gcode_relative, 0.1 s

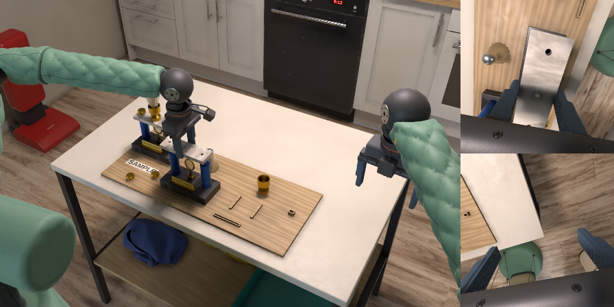R 719 -366 273, 0 0 -100, 0 -100 0, 110. L 679 185 164, 4 0 -100, -100 -9 -4, 47. Camera -62 -562 1013, 60 48 -64, 60 -80 -3

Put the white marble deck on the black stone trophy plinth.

T2 G91 G1 X1.8 Y0.5 Z-0.7 A-0.3 B-0.7 C0.0 S37.4
